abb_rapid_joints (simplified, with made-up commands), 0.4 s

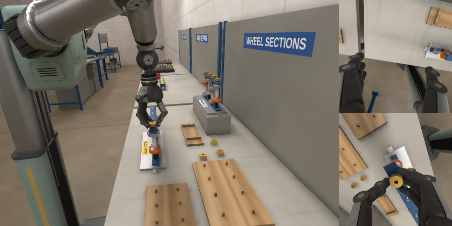R joints 110 38 -117 133 -70 2 28, 386 -171 178, 1 -2 -100, -89 45 -1, 23, tips 0 -20 145, 23 13 145, 0 21 147, -23 15 145. L joints 147 57 -140 125 -75 23 -121, 425 331 301, 0 0 -100, 0 -100 0, 126, tips 0 76 145, 23 -74 147, 0 -74 147, -23 -74 147. Torso joints 848. Base. Camera 332 -915 488, 15 93 -35, 98 -17 -5
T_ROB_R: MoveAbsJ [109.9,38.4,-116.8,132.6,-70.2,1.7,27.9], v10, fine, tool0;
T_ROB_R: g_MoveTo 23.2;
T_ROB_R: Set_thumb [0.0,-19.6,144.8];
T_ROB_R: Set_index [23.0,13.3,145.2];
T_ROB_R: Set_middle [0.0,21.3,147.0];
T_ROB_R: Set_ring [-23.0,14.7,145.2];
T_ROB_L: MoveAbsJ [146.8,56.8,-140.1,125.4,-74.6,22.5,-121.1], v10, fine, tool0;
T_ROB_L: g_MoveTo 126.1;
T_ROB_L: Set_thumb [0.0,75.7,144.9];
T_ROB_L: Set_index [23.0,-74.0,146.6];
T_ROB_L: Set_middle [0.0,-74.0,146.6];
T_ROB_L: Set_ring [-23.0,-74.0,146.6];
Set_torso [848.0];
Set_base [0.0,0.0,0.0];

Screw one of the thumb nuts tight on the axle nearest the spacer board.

T_ROB_R: MoveAbsJ [108.3,39.9,-114.9,132.6,-71.5,1.7,81.5], v20, fine, tool0;
T_ROB_R: g_MoveTo 8.9;
T_ROB_R: Set_thumb [0.0,-16.2,143.9];
T_ROB_R: Set_index [23.0,14.8,145.7];
T_ROB_R: Set_middle [0.0,14.8,146.0];
T_ROB_R: Set_ring [-23.0,16.0,145.3];
T_ROB_L: MoveAbsJ [146.9,56.8,-140.0,125.5,-74.7,22.6,-121.1], v10, fine, tool0;
Set_base [-0.1,0.1,0.0];
